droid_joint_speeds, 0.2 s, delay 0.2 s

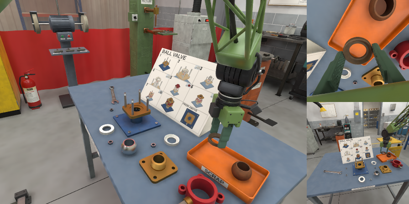R joints 12 44 93 0 44 47, 903 -177 91, 0 1 -100, -86 -51 0, 59. Torso joints 588. Base. Camera 395 -186 466, 79 39 -48, 46 -89 5

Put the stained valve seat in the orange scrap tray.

[0.00, 0.02, 0.00, 0.00, -0.03, 0.00, 0.47, 0.000, 0.000, 0.000, 0.00]
